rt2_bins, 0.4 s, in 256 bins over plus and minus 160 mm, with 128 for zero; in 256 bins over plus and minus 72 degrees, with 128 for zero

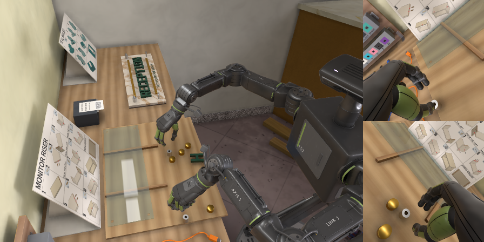R 553 -306 80, 0 1 -100, 94 35 0, 32, tips 15 23 125, 23 71 126, 7 71 125, -10 40 66, -21 39 60. L 556 25 92, 0 0 -100, -100 0 0, 32, tips 15 -23 125, 24 -71 126, 7 -70 126, -10 -40 66, -21 -39 59. Base. Camera 698 617 984, -16 -74 -65, -98 20 1

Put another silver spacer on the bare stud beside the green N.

0 128 131 114 128 128 128 169 128 128 128 128 128 128 128 128 128 128 128 128 128 128 128 128 128 128 128 128 128 170 128 128 128 128 128 128 128 128 128 128 128 128 128 128 128 128 128 128
